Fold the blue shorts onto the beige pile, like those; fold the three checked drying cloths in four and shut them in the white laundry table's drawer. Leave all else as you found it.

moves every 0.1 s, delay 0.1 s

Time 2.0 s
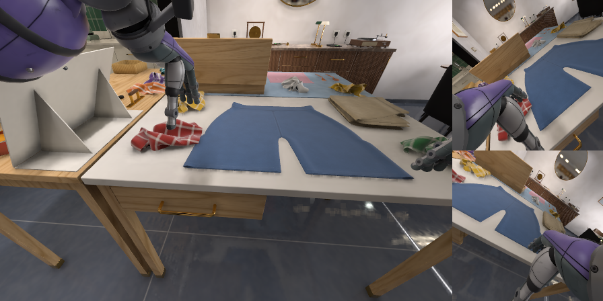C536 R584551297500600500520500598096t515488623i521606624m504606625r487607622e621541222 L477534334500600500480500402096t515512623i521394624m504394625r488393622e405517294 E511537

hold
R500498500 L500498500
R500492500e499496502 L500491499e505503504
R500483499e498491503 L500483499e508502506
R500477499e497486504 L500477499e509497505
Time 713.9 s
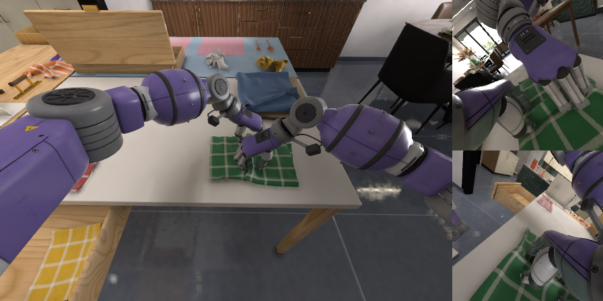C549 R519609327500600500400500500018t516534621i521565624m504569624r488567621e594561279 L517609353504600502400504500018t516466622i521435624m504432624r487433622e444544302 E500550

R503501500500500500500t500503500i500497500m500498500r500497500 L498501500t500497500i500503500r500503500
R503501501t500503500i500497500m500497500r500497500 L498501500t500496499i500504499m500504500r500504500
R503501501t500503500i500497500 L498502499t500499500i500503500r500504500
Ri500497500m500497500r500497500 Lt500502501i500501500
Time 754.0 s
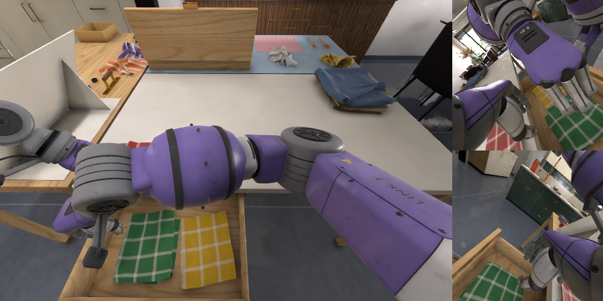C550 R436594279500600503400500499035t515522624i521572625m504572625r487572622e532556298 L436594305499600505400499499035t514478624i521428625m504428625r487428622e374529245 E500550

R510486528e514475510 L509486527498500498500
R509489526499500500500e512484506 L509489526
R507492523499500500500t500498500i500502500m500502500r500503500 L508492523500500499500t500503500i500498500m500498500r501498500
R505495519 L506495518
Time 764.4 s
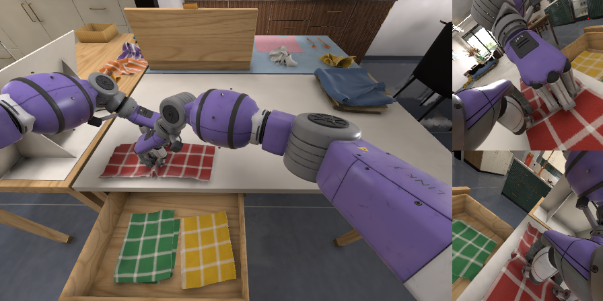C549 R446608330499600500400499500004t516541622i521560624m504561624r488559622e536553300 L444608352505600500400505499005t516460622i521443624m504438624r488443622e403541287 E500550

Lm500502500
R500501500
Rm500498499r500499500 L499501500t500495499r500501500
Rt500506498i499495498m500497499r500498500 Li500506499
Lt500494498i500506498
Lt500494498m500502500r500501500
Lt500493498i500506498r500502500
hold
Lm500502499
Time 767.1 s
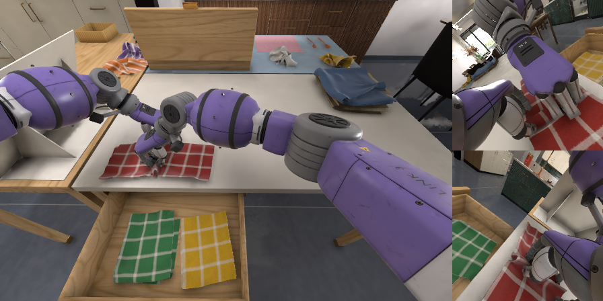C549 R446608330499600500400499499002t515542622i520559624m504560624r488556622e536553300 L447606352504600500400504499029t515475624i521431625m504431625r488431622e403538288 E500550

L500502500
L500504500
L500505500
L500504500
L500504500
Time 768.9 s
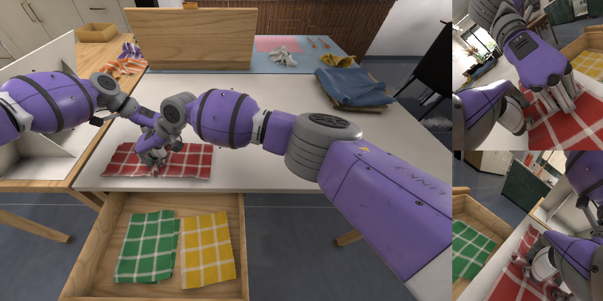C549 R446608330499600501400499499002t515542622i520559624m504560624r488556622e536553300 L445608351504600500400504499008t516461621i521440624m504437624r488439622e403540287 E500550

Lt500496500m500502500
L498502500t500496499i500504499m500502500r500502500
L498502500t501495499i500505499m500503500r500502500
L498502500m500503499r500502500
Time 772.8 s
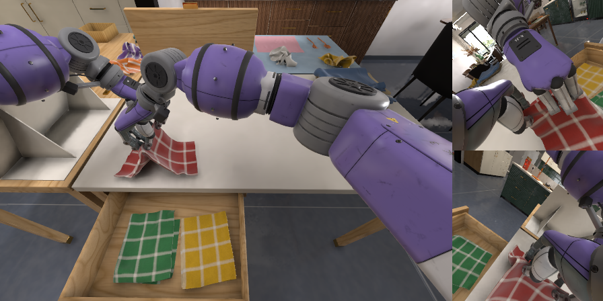C550 R445582327499600501400499499001t515543622i521558625m504559625r488555622e538539303 L445582349501600500400501499003t516459622i520441624m504441624r488444622e397526283 E500550

R499470487 L499470487e490485490
R499472484 L499472483
R498474480 L498474480
R497478477 L497478477
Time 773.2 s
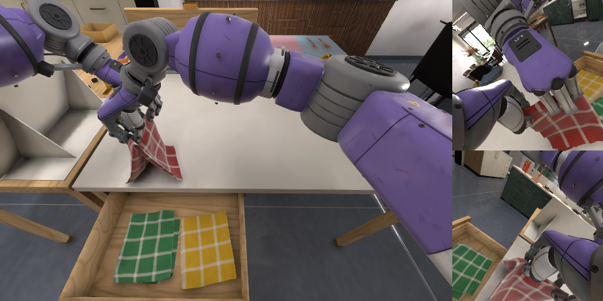C549 R445572322499600501400499500001t515543622i521558625m504559625r488555622e539534304 L445572343500600500400500499003t516459622i520441624m504441624r488444622e394522280 E500550

R496483473 L496483474
R496487471 L496487471
R495492468e500492500 L495492468
R495496468e498491500 L495495468
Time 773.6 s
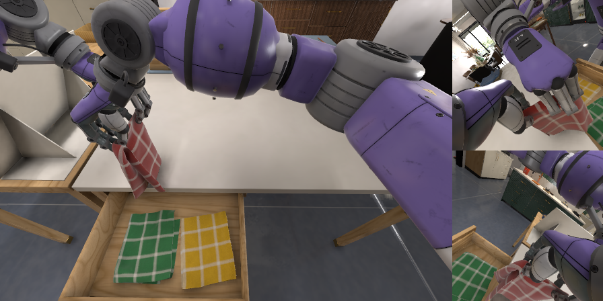C550 R443565309499600501400499500001t515543622i521558625m504559625r488555622e540529304 L443565330500600501400500499003t516459622i520441624m504441624r488444622e385520269 E500550

R495498467 L495498468
R494499467 L494499467
R494499467 L494498468
R493499468e493487499 L493499468
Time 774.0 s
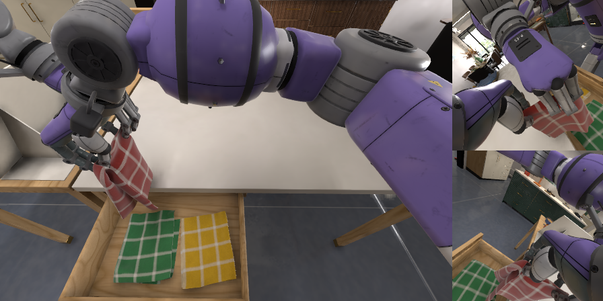C550 R441564297499600501400499500001t515543622i521558625m504559625r488555622e539527304 L441564319500600501400500499003t516459622i520441624m504441624r488444622e380521260 E500550

R492502468e492476498 L493502468
R492506469e488480497 L492506469500500500500
R492512470501500500500e486491497 L492512471501500500500
R492516474e487501498 L492517474
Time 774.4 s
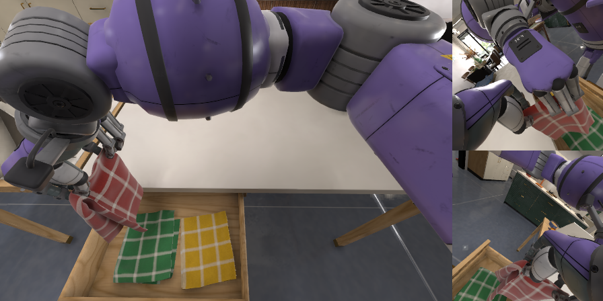C549 R438566284500600501400500500001t515543622i521558625m504559625r488555622e535520303 L438565305500600501400500499003t516459622i520441624m504441624r488444622e375523248 E500550

R492522477502499500500e486506498 L492522477501501500500
R492525482e486510498 L492525481502501500500
R493528488502500500500e487518498 L493529487
R494531493e492532499 L493531493501500500500
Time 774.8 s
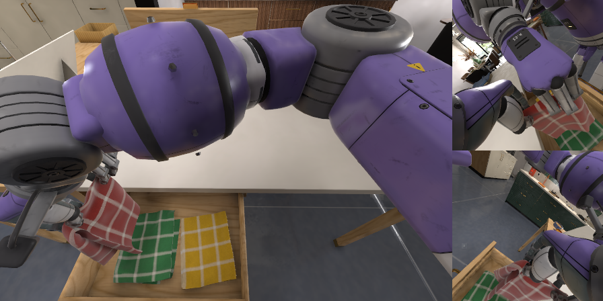C549 R435575275500600503400500499001t515543622i521558625m504559625r488555622e529521302 L435575297500600504400500499003t516459622i520442624m504441624r488444622e373526237 E500550

R495532496501500500500e495542498 L495532497
R496533498e496548495 L496532498
R496529499501500500500e498543494 L497528499501500500500
R498525499e500537493 L497525499
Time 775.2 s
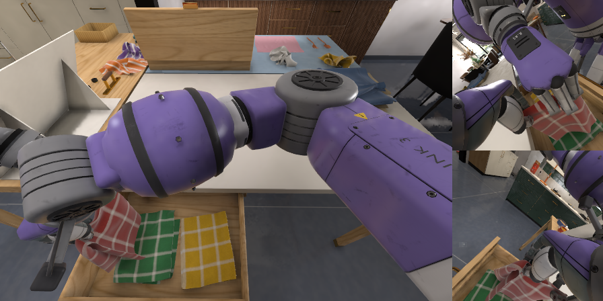C550 R433588274500600505400500499001t515543622i521558625m504559625r488555622e526537301 L433588295500600504400500499003t516459622i520442624m504441624r488444622e372528234 E500550

R499519499e501528494 L498519499
R499513500e501519495 L499513500
R500508501 L500508500
R500502500
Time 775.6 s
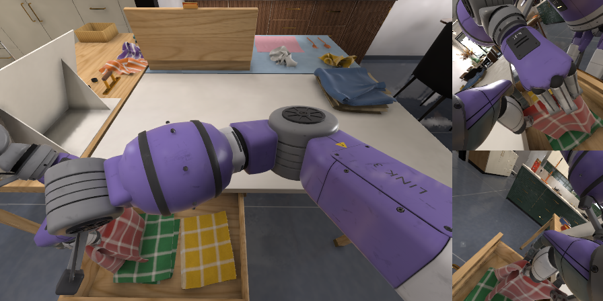C550 R432595273500600505400500499001t515543622i521558625m504559625r488555622e526549299 L432595295500600505400500500003t516459622i520442624m504441624r488444622e373529234 E500550

R500500500
hold
hold
hold
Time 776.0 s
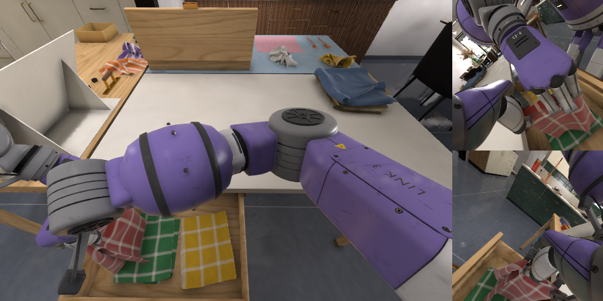C549 R432596273500600505400500499001t515543622i521558625m504559625r488555622e526550298 L432596295500600505400500500003t516459622i520442624m504441624r488444622e373529234 E500550

hold
hold
hold
hold
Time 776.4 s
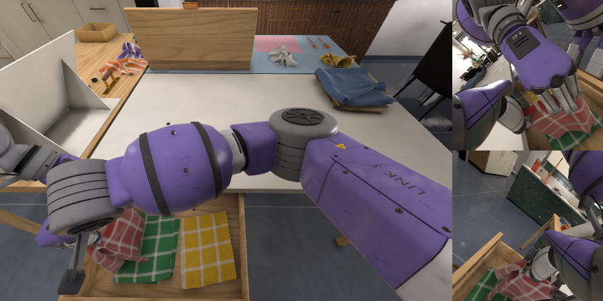C550 R432596273500600505400500499001t515543622i521558625m504559625r488555622e526550298 L432596295500600505400500500003t516459622i520442624m504441624r488444622e373529234 E500550

hold
hold
hold
R498502500e498505498 L498501500
R495504500501500500500e496511495 L495504500501500500500
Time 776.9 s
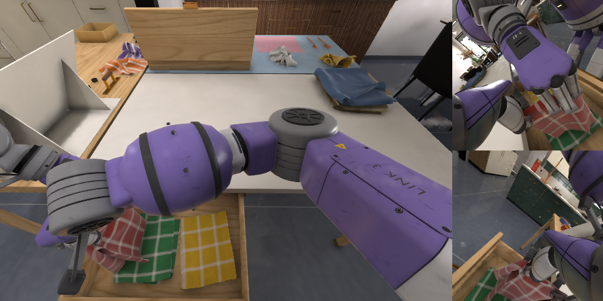C550 R432596273500600505400500499001t515543622i521558625m504559625r488555622e526550298 L432596295500600505400500500003t516459622i520442624m504441624r488444622e373529234 E500550

R493507500e494512494 L493507500
R493510500501500500500e494512493 L493510499501500500500
R498513500501500500500e499513495 L498513499501500500500
R505514499e506518494 L505514500
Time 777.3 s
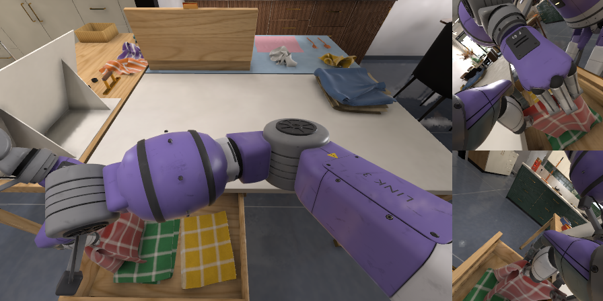C550 R430598274500600506400500499001t515543622i521558625m504559625r488555622e525554296 L430598295500600506400500500003t516459622i520442624m504441624r488444622e372530234 E500550

R512513500e514521495 L512513500
R516510500e515517496 L516510501
R518509500e517509500 L518508500
R518507500 L519506500
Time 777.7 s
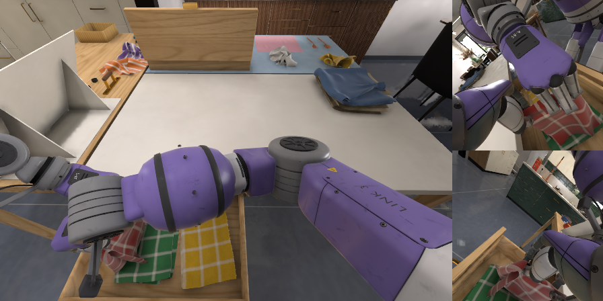C550 R433603273500600507400500499001t515543622i521558625m504559625r488555622e529562294 L433604295500600507400500500003t516459622i520442624m504441624r488444622e373530237 E500550

R518506500500500499500 L519506500
R519505500e517510498 L519506500
R520505500500500499500e518516494 L519505500
R519506500500500499500e518513495 L519505500
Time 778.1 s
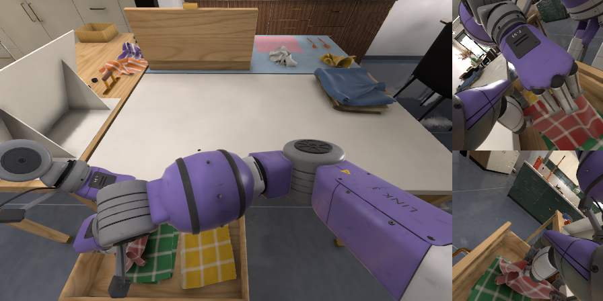C550 R441606273500600507400500499001t515543622i521558625m504559625r488555622e536564294 L441606295500600507400500500003t516459622i520442624m504441624r488444622e374531242 E500550

R519506500500500498500 L519505500
R518506501 L519506500e504499516
R518506501500500498500 L518506500e506499518
R519507500 L518506501501500499500
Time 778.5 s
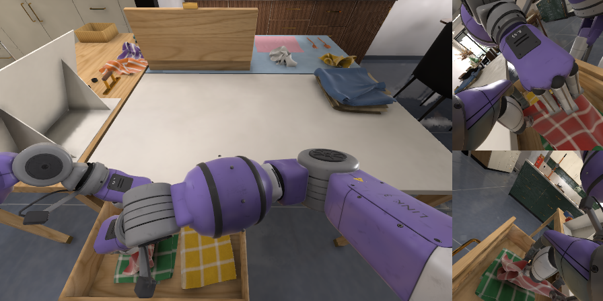C550 R449608274502600507400502499001t515543622i521558625m504559625r488555622e543568293 L449609295500600507400500500003t516459622i520442624m504441624r488444622e376532249 E500550

R519507500500500498500 L519507500
R518507500500500498500 L519507500500500498500
R517508500500500498500 L518508499
R517509500500500498500 L517509500
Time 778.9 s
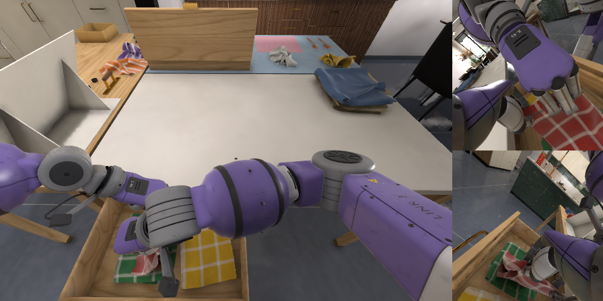C549 R457611274504600507400504499001t515543622i521558625m504559625r488555622e550568293 L457611295501600507400502500003t516459622i520442624m504441624r488444622e378533256 E500550

R517510500500500497500 L517510500501500499500
R517511500501500497500 L516510500501500498500
R514510499501500498500 L514509500501499498500
R511509500501500498500 L511508500501499498500
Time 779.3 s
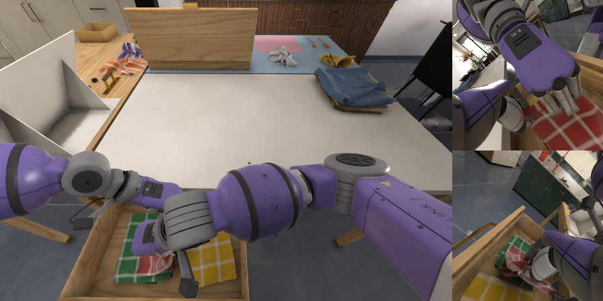C550 R464615274508599508400508499001t515543622i521558625m504559625r488555622e556569292 L464615295503600508400503500003t516459622i520442624m504441624r488444622e381535262 E500550

R509507500 L509507500
R507505500500500498500 L506505500501500499500
L503503500
L501501500
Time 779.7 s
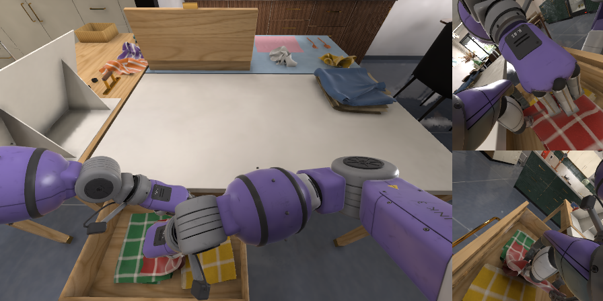C550 R468618274510599509400510499001t515543622i521558625m504559625r488555622e559570291 L468618295505600509400505499003t516459622i520442624m504441624r488444622e383537265 E500550

hold
hold
R502502500 L502501500
R505504500 L505503500e504499507
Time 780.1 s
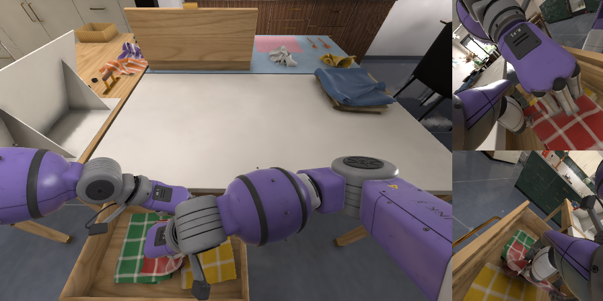C550 R468618274510599509401511499001t515543622i521558625m504559625r488555622e559570291 L468619295505599509400505499003t516459622i520442624m504441624r488444622e383537265 E500550

R508506500500500499500 L508506500500500499500
R510507501500500498500 L510507500
R512509500500500497500 L512509500500500498500
R514511500500500497500 L515510500
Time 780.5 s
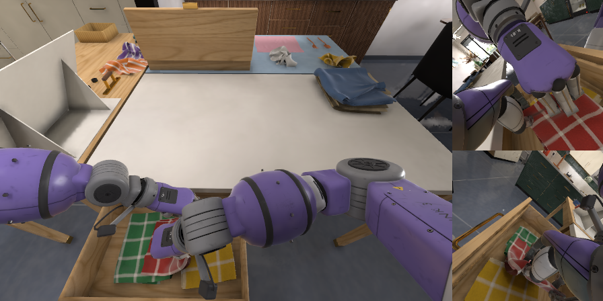C550 R472621274512599509401512499001t515543622i521558625m504559625r488555622e562570290 L472621295506599509400506499003t516459622i520442624m504441624r488444622e385538268 E500550

R516512500500500497500 L516512500500500498500
R515512500500500497500 L516512500
R515512500500500496500 L515512500
R515512500501500496500 L514511500501500499500
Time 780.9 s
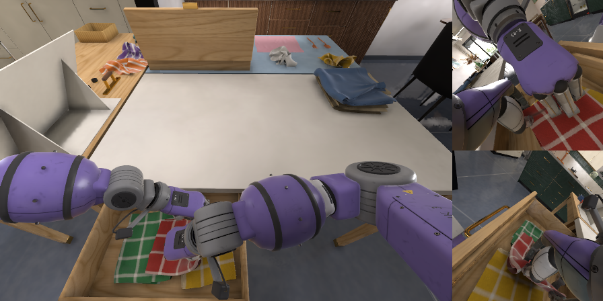C550 R478626274517598509401517499001t515543622i521558625m504559625r488555622e566571288 L478626295508599509400509499003t516459622i520441624m504441624r488444622e389542272 E500550

R515512500501499496500e508498499 L515511500
R515512500501499496500e507498499 L515512500501500499500
R515511501501500496500e507499498 L515512500501500499500
R515511500501500496500e507500497 L515511500501500498500
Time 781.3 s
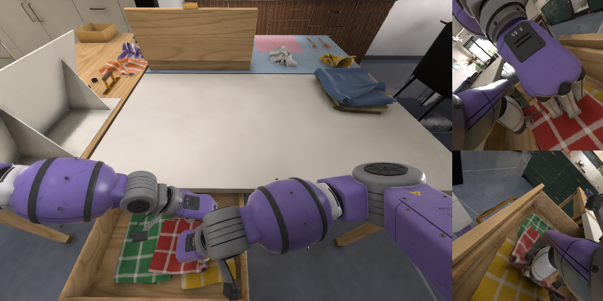C550 R484631274522597510403522499001t515543622i521558625m504559625r488555622e569571288 L484631295510599510400510499003t516459622i520441624m504441624r488444622e393548276 E500550

R513510499500500496500 L514509500
R511508500500500496500 L512508500
R509506500500500497500 L510506500501500499500
R507504501500500498500 L506504500
